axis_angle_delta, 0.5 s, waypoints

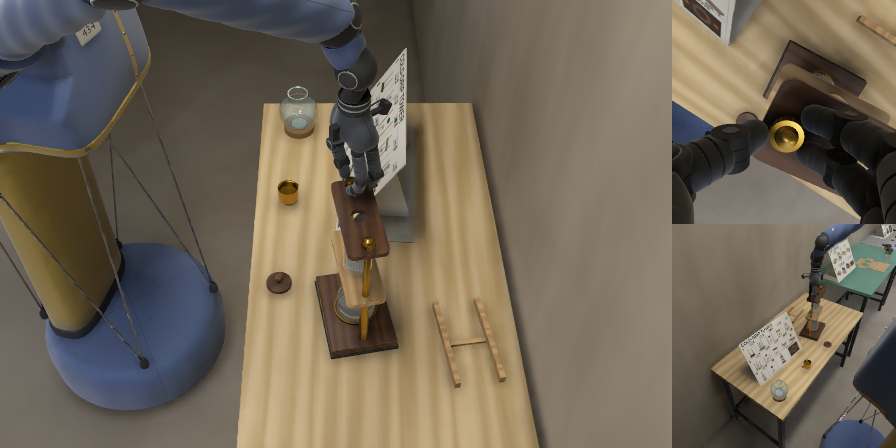R 719 -158 359, 0 0 -100, 73 -68 0, 22, tips 0 -23 176, 15 22 178, -15 21 178. Base. Camera 924 -1182 1421, -15 64 -75, 97 23 1

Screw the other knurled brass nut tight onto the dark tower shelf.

position: 0.0 0.0 0.0; rotation: 0.00 0.03 -1.00 4.7; gripper: 1.7; thumb: 0.0 0.0 0.0; index: 0.0 -0.7 0.0; middle: 0.0 -0.1 0.0
base: 0.0 -0.1 0.0
